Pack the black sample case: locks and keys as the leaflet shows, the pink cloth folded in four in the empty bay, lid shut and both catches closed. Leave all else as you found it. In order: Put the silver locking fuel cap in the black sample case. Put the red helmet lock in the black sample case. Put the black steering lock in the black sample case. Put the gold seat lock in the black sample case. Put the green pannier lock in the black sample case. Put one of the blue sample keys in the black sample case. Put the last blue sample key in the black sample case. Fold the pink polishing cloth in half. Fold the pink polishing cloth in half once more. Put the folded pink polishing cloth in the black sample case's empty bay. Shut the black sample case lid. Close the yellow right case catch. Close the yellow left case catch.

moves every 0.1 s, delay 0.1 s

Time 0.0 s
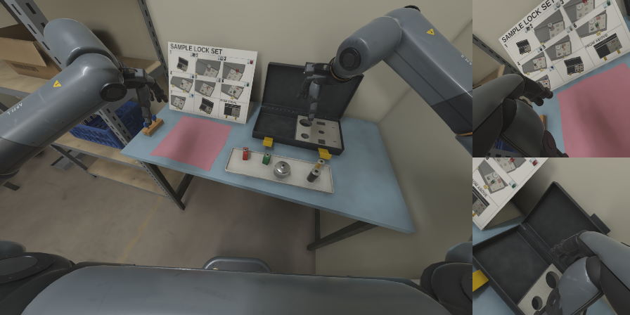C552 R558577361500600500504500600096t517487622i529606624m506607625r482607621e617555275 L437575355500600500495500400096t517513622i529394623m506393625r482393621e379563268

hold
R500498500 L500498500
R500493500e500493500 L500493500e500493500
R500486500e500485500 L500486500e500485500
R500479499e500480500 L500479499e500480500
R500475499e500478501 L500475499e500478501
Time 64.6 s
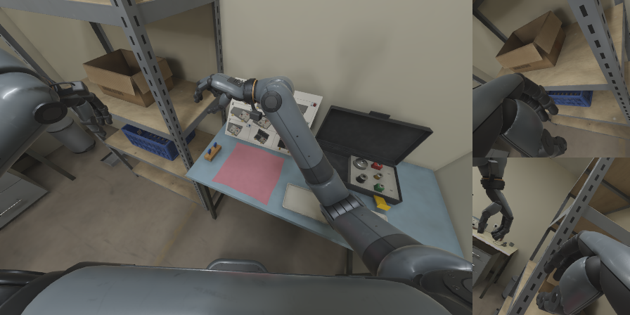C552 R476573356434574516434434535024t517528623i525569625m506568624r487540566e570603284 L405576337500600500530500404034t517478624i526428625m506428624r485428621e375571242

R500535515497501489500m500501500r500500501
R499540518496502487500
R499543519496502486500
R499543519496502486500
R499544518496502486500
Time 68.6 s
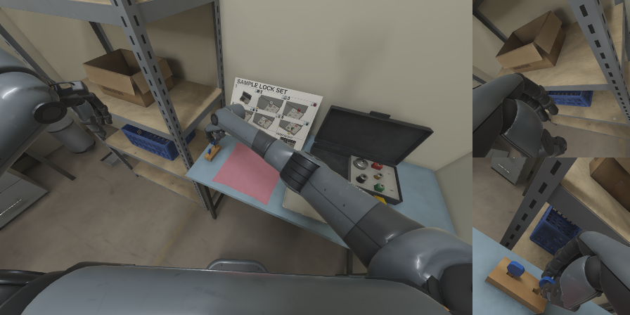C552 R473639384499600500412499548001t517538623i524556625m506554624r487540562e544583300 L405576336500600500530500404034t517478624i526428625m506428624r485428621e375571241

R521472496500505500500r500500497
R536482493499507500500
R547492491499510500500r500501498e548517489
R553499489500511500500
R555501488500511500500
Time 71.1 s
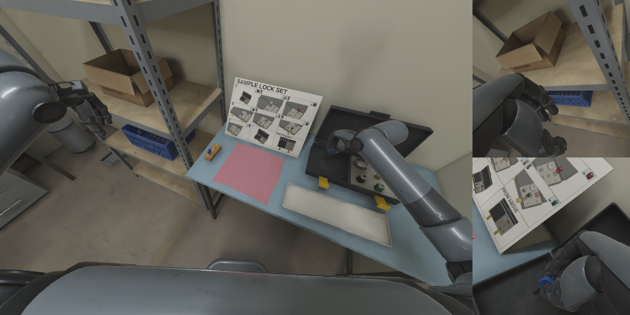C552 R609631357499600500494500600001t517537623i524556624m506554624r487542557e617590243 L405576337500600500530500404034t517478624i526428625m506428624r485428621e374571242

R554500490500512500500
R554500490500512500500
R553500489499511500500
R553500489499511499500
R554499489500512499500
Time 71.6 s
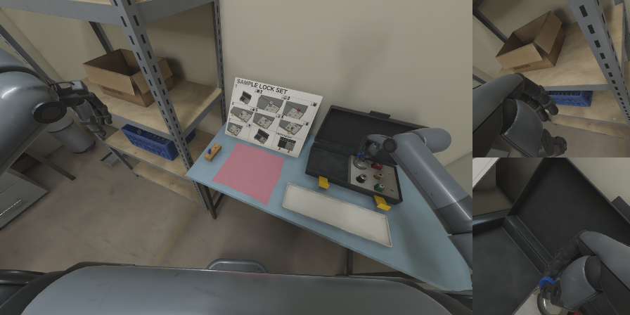C552 R639631351498600500516500599001t517537623i524556624m506554624r487542557e620587239 L405576336500600500530500404034t517478624i526428625m506428624r485428621e374571242

R554499489500512500500e504491501
R554500489500512499500
R553499490500511499500
R545503491500510500500
R532509494500507499500
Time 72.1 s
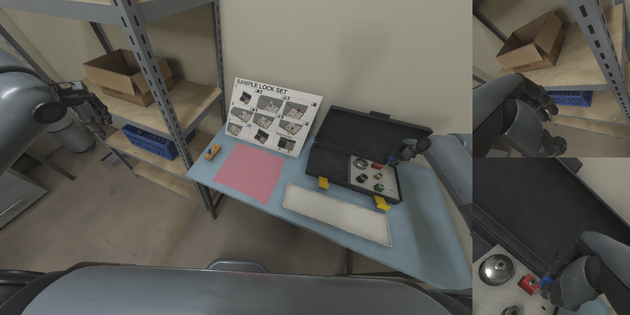C552 R668631345498600500537500593001t517537623i524556624m506554624r487542557e621583243 L405576337500600500530500404034t517478624i526428625m506428624r485428621e374571242

R518514496500504499500
R507514499
R501510500
R499504500
hold
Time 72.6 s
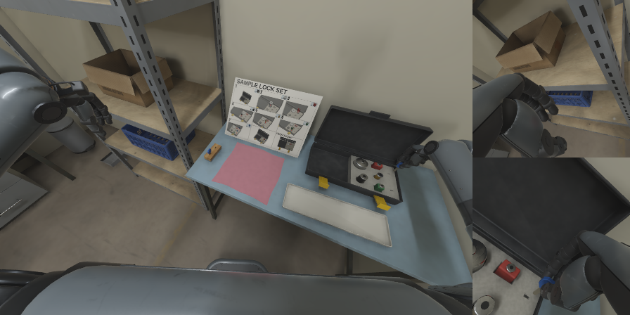C552 R675637344499600500542500591001t517537623i524556624m506554624r487542557e620584245 L405576336500600500530500404034t517478624i526428625m506428624r485428621e374571241

hold
R500500500
R499503500501500499500
R496507499503499498500
R496508497503498499500
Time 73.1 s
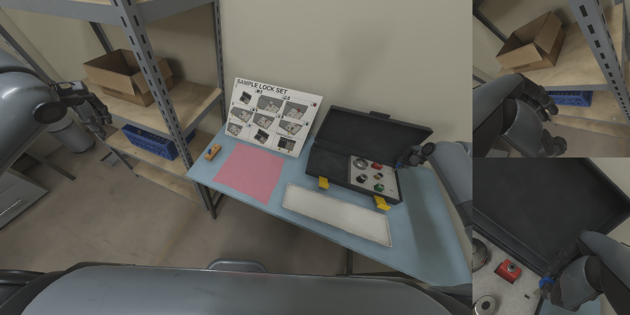C552 R674639344501600503541497591001t517537623i524556624m506554624r487542557e620585243 L405576336500600500530500404034t517478624i526428625m506428624r485428621e374571241

R498507498502499499500
R499506500
R500506500
R500506500t502513495r500501499
R500506500
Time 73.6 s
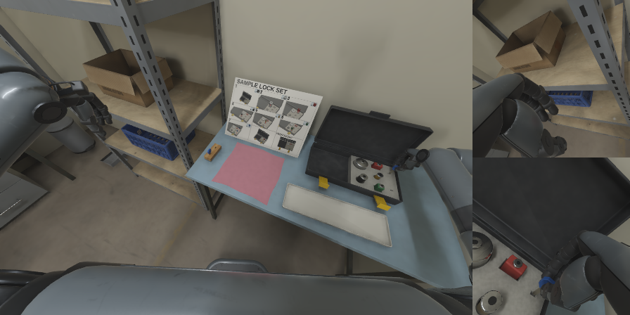C552 R674642344501600504541496591001t517537623i524556624m506554624r486542557e619587242 L405576336500600500530500404034t517478624i526428625m506428624r485428621e374571241

R500504500
R500502500
hold
hold
R499506500
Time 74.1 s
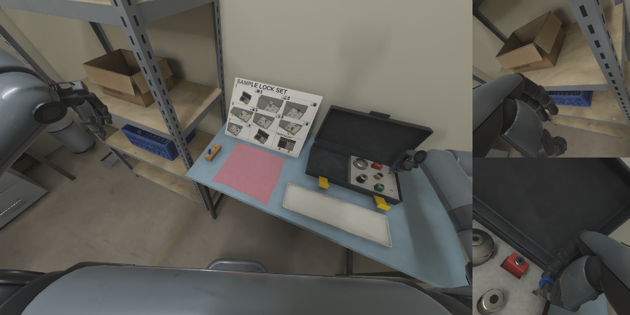C552 R674643344501600504541496591001t517537623i524556624m506554624r486543556e619588243 L405576336500600500530500404034t517478624i526428625m506428624r485428621e374571241

R499511500
R500510500
R501506500t502510497i500494498m500495498
R500503500t500503499i500498499m500498499
R500501500t500499500i500501500m500501500
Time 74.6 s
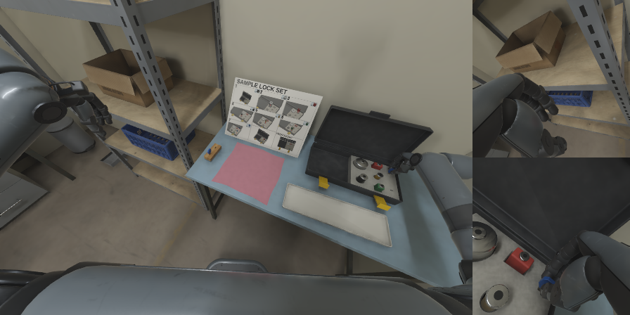C552 R673648344501600504541496591002t517536623i524556624m506554625r486543556e618589244 L405576336500600500530500404034t517478624i526428625m506428624r485428621e374571241

Rt500499500
Rt500499500i500502500m500502500
Rt500498500i500503500m500503500
Rt500496500i500504500m500504500
Rm500504500r500500501
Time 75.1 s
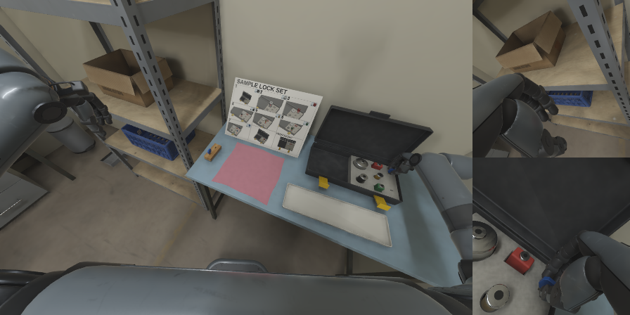C552 R674648344501600504541496591010t517533623i525560624m506558625r486543556e617589244 L405576336500600500530500404034t517478624i526428625m506428624r485428621e374571241

Rt500498500i500502500m500505500r500499505
R500498500i500502500r500497506
R500491500r500498507
R499482500t500496500i500504500m500504500r500499505
R495476500500499500500t500493500i501507500m500507500r500500504
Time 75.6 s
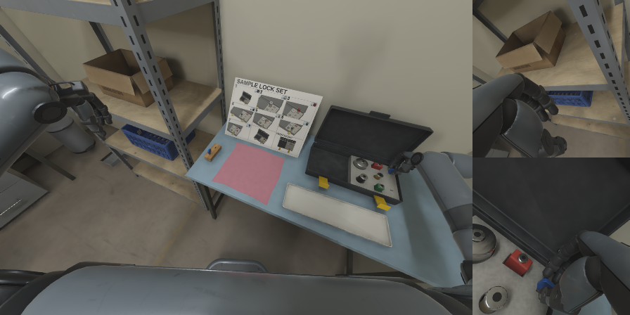C552 R673642344502600504541496591018t517530623i525564624m506564625r487541565e618588243 L405576336500600500530500404034t517478624i526428625m506428624r485428621e374571241

R487477501500497500500m500506500
R470485504500494501500
R455494506499491500500
R447499507499489500500
R446500508500488500500t500499501e499503491
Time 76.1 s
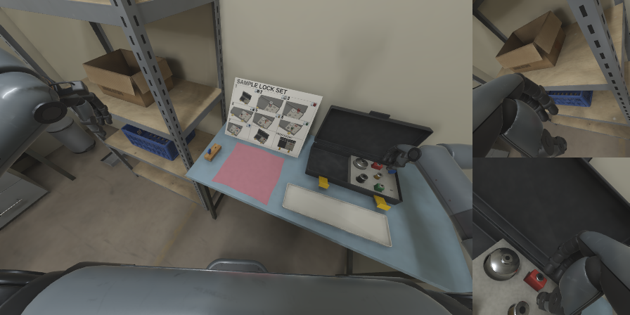C552 R655637346501600504529496596028t517525623i526569624m506569625r487541566e619588236 L405576336500600500530500404034t517478624i526428625m506428624r485428621e374571242

R447501507500488501500
R447501507499489501500
R446502507499489500500
R446501508500489500500
R447500507500489501500
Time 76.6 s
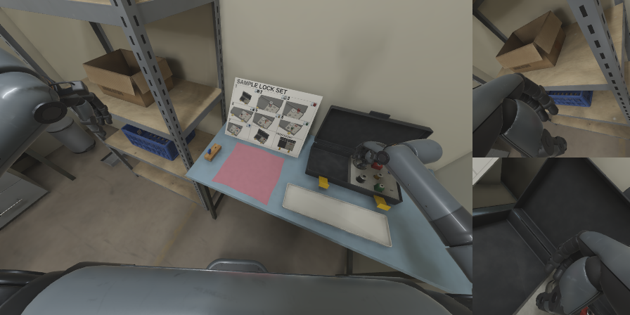C552 R626637350501600503508497600029t517524624i526569624m506569625r487541566e617591235 L405576336500600500530500404034t517478624i526428625m506428624r485428621e374571242

R447500507500488501500
R447501507499488500500
R446501508499489500500
R446500508500489500500
R446500507500489501500
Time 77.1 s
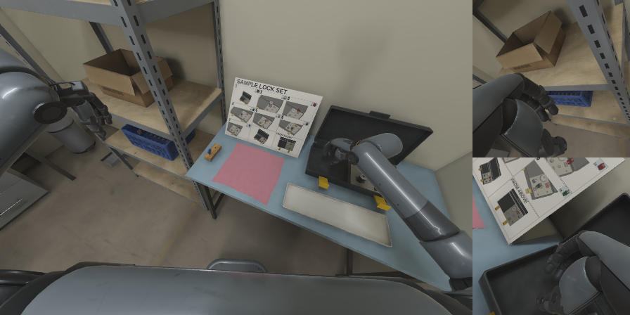C552 R596637354500600503486497599029t517524624i526569624m506569625r487541566e614595241 L405576336500600500530500404034t517478624i526428625m506428624r485428621e374571241

R446501507500488501500
R447501507500488500500
R447500507499489500500
R447500508499489500500
R446501508500489500500
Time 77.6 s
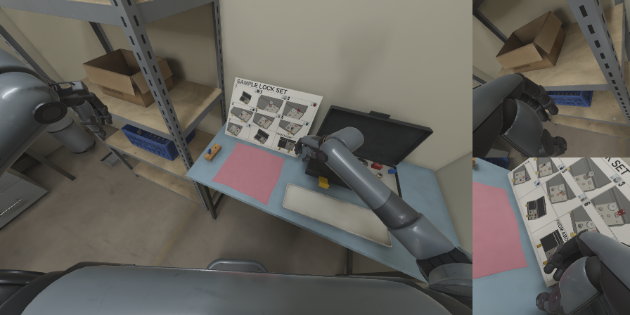C552 R564638359500600502463499593029t517524624i526569624m506569625r487541566e608599252 L405576336500600500530500404034t517478624i526428625m506428624r485428621e374571241

R447501507500489501500
R447500507500489501500
R447500507500489500500
R447501507500489500500
R446501507500489500500
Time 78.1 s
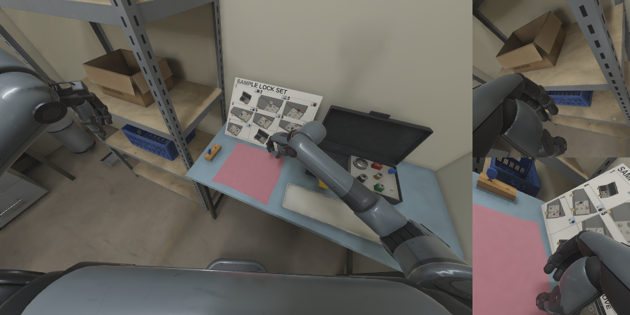C552 R537638362500600501446499584029t517524624i526569624m506569625r487541566e597602266 L405576336500600500530500404034t517478624i526428625m506428624r485428621e374571242

R446500507500488500500
R446500508500488501500
R447500508499489501500
R447500507500489500500
R446500507500489500500
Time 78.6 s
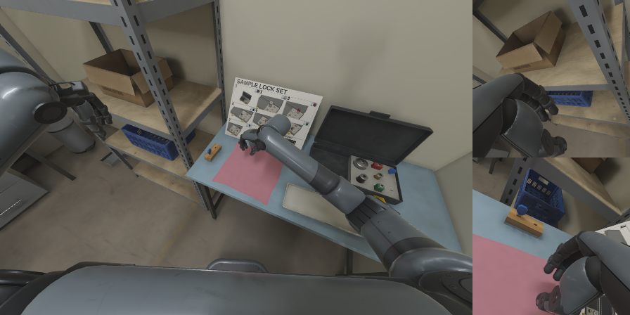C552 R507638366500600500429500570029t517524624i526569624m506569625r487541566e582601281 L405576336500600500530500404034t517478624i526428625m506428624r485428621e374571241

R446500507500489500500
R446500507500489500500
R448500507500489501500
R455500506500491501500
R463500505500492500500
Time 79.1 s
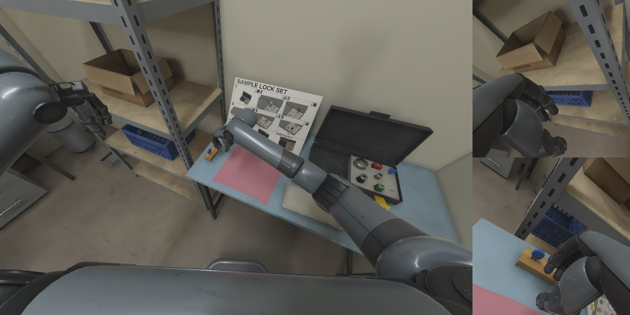C552 R477639370500600499415501553029t517524624i526569624m506569625r487541566e561595293 L405576336500600500530500404034t517478624i526428625m506428624r485428621e375571241

R471500504500494500500
R480500502501496501500
R490500501
hold
hold
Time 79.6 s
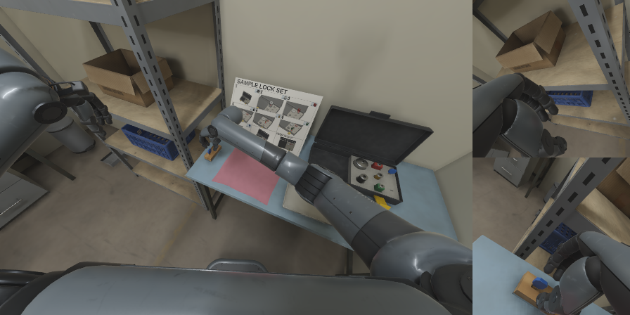C552 R470639371500600500413500549029t517524624i526569624m506569625r487541566e553591296 L405576336500600500530500404034t517478624i526428625m506428624r485428621e375571241

hold
hold
R499500500t500502500m500499500
R497502502t500506500i500496500m500495500
R494504503500499500500
R492507503t500505500i500496500m500495500
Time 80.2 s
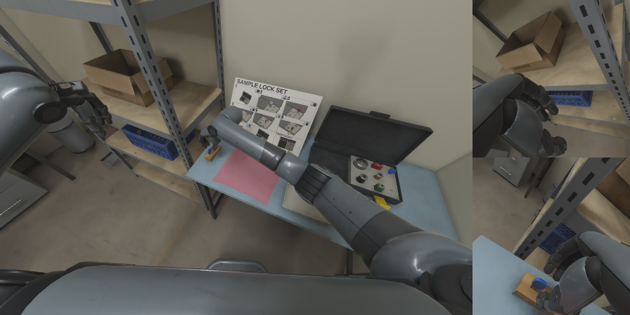C552 R469639372499600500413500549023t517527624i525567624m506566625r487541566e551591296 L405576337500600500530500404034t517478624i526428625m506428624r485428621e374571242

R493509503t500502499i500500501m500499499
R496509502t500506499i500498500m500497499
R499509501500500500500t500502500m500498500
R501509500t500503500i499494499m500496500
R501509500t500503500m500496500
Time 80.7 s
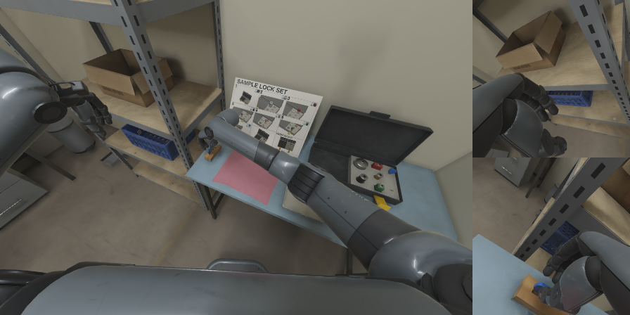C552 R466644373500600499412500548013t517533623i525564625m506562624r487541566e547590296 L405576336500600500530500404034t517478624i526428625m506428624r485428621e375571241

R500507499t500504500i500496500m500496500
R499505499i500496500m500496500
R500502500t500503500i500496500m500496500
Rt500504500i500496500m500496500
Rt500501500i500501500m500501500
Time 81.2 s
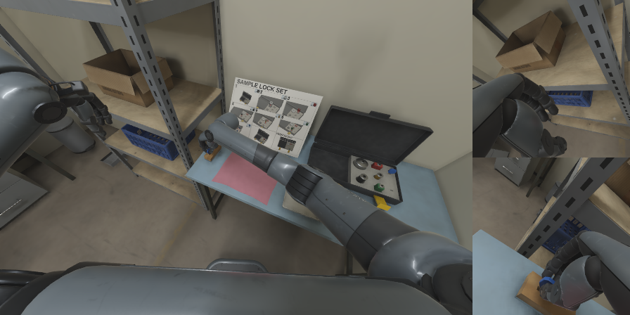C552 R466647373500600500412500548003t517537624i524557625m506556625r487541566e546591296 L405576337500600500530500404034t517478624i526428625m506428624r485428621e375571242

Rt500506498i500498499m500498499
R500499500t501512495i500495498m500495497r500500497
R500494500t502515494i499492497m500493496
R500486500r500500497
R501476500m500493497r500500497
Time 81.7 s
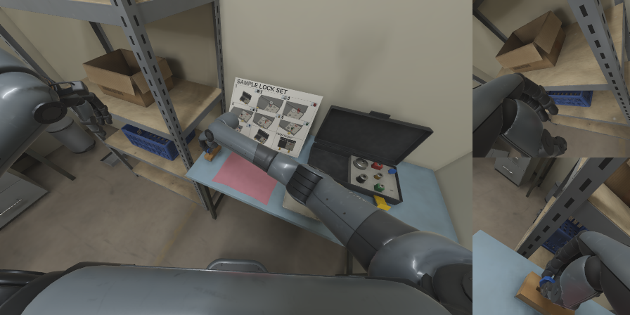C552 R466645373500600499412500548001t517539623i524557624m506556624r487541564e547590296 L405576336500600500530500404034t517478624i526428625m506428624r485428621e375571241

R503469499
R515470496500503500500r500500497e524497504
R528476493500506500500e537502500
R542487489499509500500r500501497
R550496487499511500500
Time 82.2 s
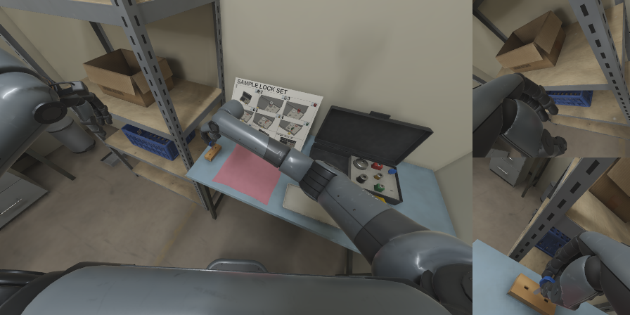C552 R475631371500600500415500553001t517539623i524557624m506556624r487541560e563591296 L405576336500600500530500404034t517478624i526428625m506428624r485428621e375571241

R553500487500511500500
R553501487500511500500r500501498
R553501486499512500500
R553500486499512500500
R554501486499512499500
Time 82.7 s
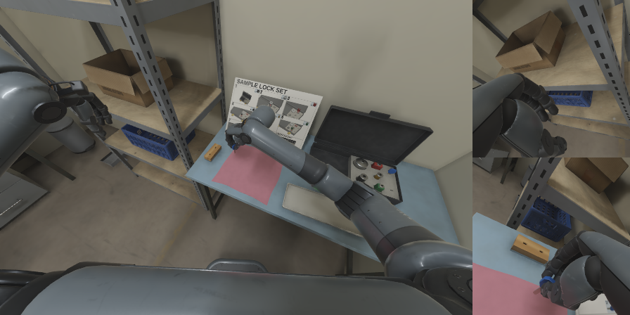C552 R507630363499600500431499572001t517539623i524557624m506556624r486542557e585599282 L405576336500600500530500404034t517478624i526428625m506428624r485428621e375571241

R554501487499512499500
R553500487500511500500
R553500487500511500500
R553500486499512499500
R553500486499512499500
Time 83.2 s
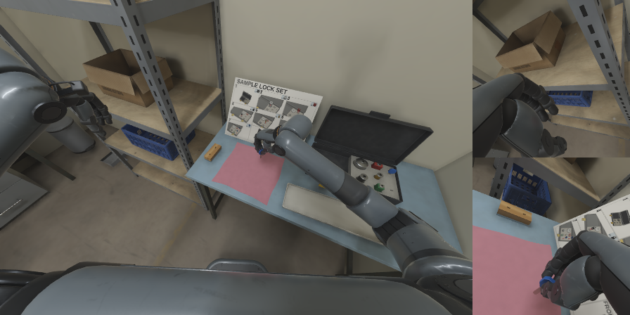C552 R536631355499600500449500586001t517539623i524557624m506556624r486542556e602599264 L405576336500600500530500404034t517478624i526428625m506428624r485428621e374571242

R553500487500511500500
R552500487500511500500
R553500487499512500500
R553500487499512499500
R553500487500511499500
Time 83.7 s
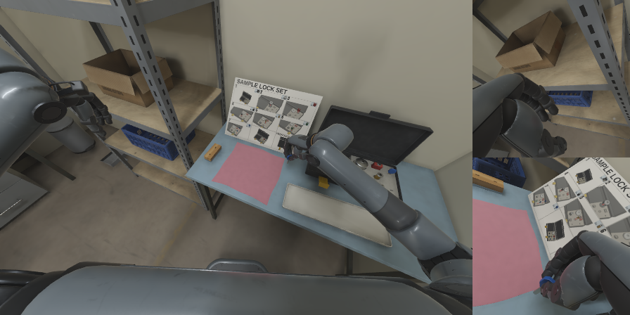C552 R562630349499600500467500594001t517539623i524557624m506556624r486542556e613595246 L405576337500600500530500404034t517478624i526428625m506428624r485428621e374571242

R552500487500511500500
R552500486500512500500
R553500486500512499500
R553500487500511499500
R553500487499511500500
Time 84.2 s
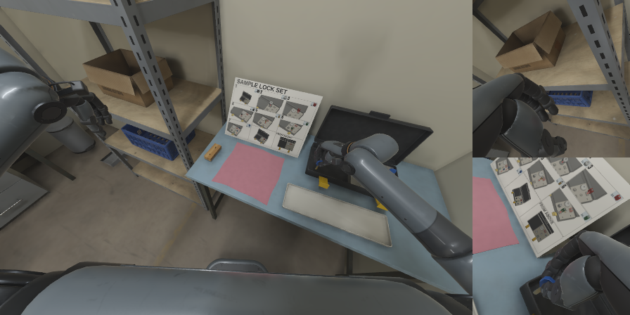C552 R594630341499600500490500600001t517539623i524557624m506556624r486542556e619589229 L405576337500600500530500404034t517478624i526428625m506428624r485428621e374571242

R553500487499512500500
R553500487500512499500
R552500486500512499500
R552499486500512500500
R553500487500512500500
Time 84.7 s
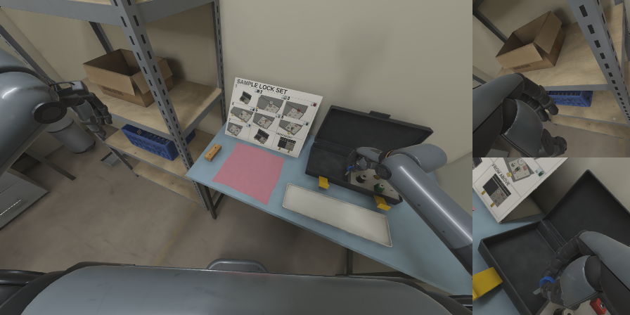C552 R620630334499600500511500599001t517539623i524557624m506556624r486542556e619585219 L405576336500600500530500404034t517478624i526428625m506428624r485428621e374571242

R553500487500511499500
R553500487500511499500e502493494
R552500487500512499500
R552499487500512500500
R551500487500511500500
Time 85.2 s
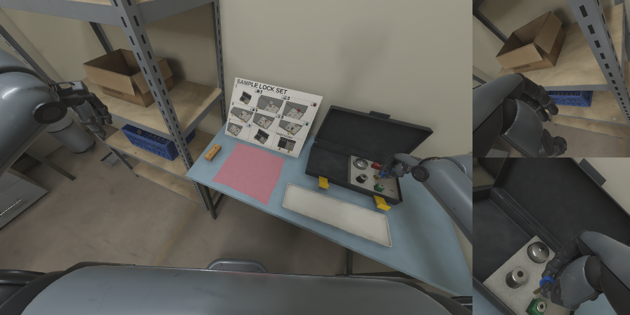C552 R650631327499600500532500595001t517539623i524557624m506556624r486542556e620583217 L405576337500600500530500404034t517478624i526428625m506428624r485428621e374571241

R538506490500508499500
R523513494499505499500
R510515498t501512496i499492497
R502513500
R499508500
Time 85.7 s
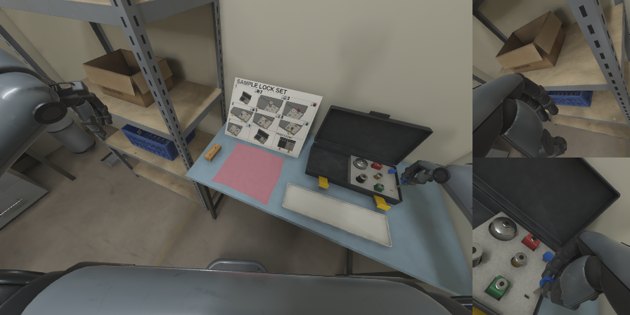C552 R664636323499600500542501591001t517539623i524557624m506555624r486542556e620584218 L405576336500600500530500404034t517478624i526428625m506428624r485428621e374571241

hold
hold
R499504499503500498500
R499507498505500497500
R499507498
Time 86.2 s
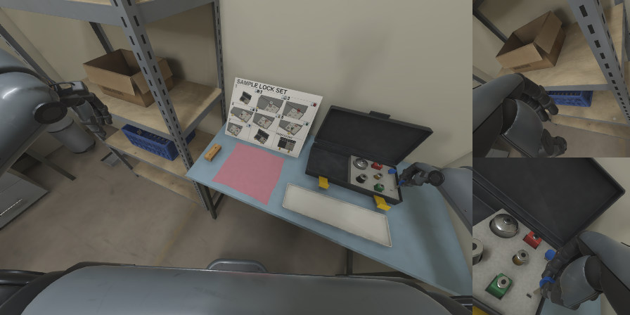C552 R664638323501600502542498591001t517539623i524557624m506555624r486542556e618586216 L405576336500600500530500404034t517478624i526428625m506428624r485428621e374571241

R499506500
R500506500
R500506500
R500506500
R500506500
